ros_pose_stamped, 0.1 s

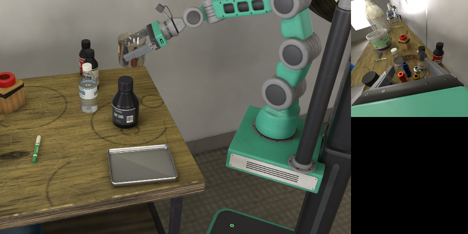R 619 54 200, 76 45 -47, 51 -86 1, 97. Camera -42 1414 1005, 26 -77 -58, -93 -36 6
pose: {position: {x: 0.6192, y: 0.0539, z: 0.2002}, orientation: {x: -0.825, y: -0.228, z: -0.499, w: 0.135}}
gripper: {position: 0.0971}

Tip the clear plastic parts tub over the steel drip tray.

pose: {position: {x: 0.5894, y: 0.0811, z: 0.2532}, orientation: {x: -0.821, y: -0.243, z: -0.496, w: 0.143}}
gripper: {position: 0.0874}
